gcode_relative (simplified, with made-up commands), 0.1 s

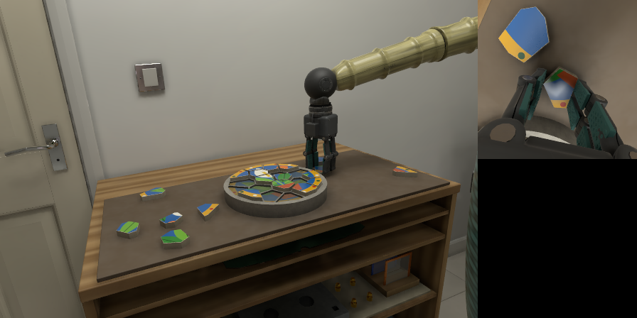R 657 -234 36, 0 0 -100, -99 -12 0, 45. Base. Camera 74 440 343, 79 -53 -30, -57 -82 -7

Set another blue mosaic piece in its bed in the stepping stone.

G91 G1 X0.0 Y0.4 Z-0.1 A0.0 B0.0 C0.0 S37.8
